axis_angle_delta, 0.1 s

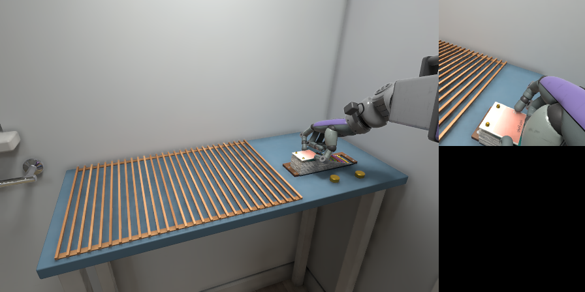R 666 -221 43, -1 47 -88, 100 3 0, 19, tips 17 21 106, 17 75 105, 7 34 83, -8 30 75, -18 31 67. Base. Camera 147 208 396, 84 -29 -45, -33 -94 -1

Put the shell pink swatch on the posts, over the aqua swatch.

position: 0.0 0.0 -0.2; gripper: 1.7; thumb: 0.0 0.1 0.0; index: 0.0 -0.1 0.0; middle: 0.0 0.0 0.0; ring: 0.0 0.0 -0.1; little: 0.0 0.1 0.1
base: 0.0 0.0 0.0
